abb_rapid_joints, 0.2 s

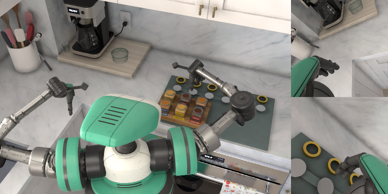R joints -51 117 53 95 72 -62 63, 586 -380 88, -1 1 -100, 90 -44 -2, 53, tips 16 13 124, 24 81 126, 6 81 125, -10 40 66, -21 39 60. L joints 111 78 -71 135 85 -92 57, 392 228 221, 0 0 -100, -100 0 0, 96, tips 15 12 123, 21 -106 124, 4 -106 125, -13 -107 122, -28 -104 102. Torso joints 253. Base. Camera -659 -8 1258, 71 -7 -70, -11 -99 -2
T_ROB_R: MoveAbsJ [-50.6,117.4,52.9,94.8,72.2,-61.6,62.8], vmax, fine, tool0;
T_ROB_R: g_MoveTo 53.0;
T_ROB_R: Set_thumb [15.5,13.0,124.5];
T_ROB_R: Set_index [23.7,80.9,125.6];
T_ROB_R: Set_middle [5.9,81.1,125.4];
T_ROB_R: Set_ring [-9.6,40.0,65.9];
T_ROB_R: Set_little [-21.3,39.4,59.6];
T_ROB_L: MoveAbsJ [111.3,77.7,-70.6,135.2,84.9,-91.6,56.7], vmax, fine, tool0;
T_ROB_L: g_MoveTo 96.0;
T_ROB_L: Set_thumb [15.1,12.0,123.1];
T_ROB_L: Set_index [21.1,-105.7,124.2];
T_ROB_L: Set_middle [4.0,-106.2,125.3];
T_ROB_L: Set_ring [-12.5,-106.9,121.6];
T_ROB_L: Set_little [-28.1,-104.4,102.2];
Set_torso [252.5];
Set_base [0.0,0.0,0.0];

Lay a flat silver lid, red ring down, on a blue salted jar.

T_ROB_R: MoveAbsJ [-50.9,119.5,47.9,93.2,71.8,-55.5,64.6], vmax, fine, tool0;
T_ROB_R: Set_thumb [15.4,13.1,124.5];
T_ROB_R: Set_index [23.7,80.7,125.6];
T_ROB_R: Set_middle [5.9,80.9,125.4];
T_ROB_R: Set_ring [-9.7,39.9,65.8];
T_ROB_R: Set_little [-21.2,39.5,59.6];
T_ROB_L: MoveAbsJ [111.5,77.7,-70.5,135.2,85.2,-91.7,56.7], vmax, fine, tool0;
Set_torso [251.3];
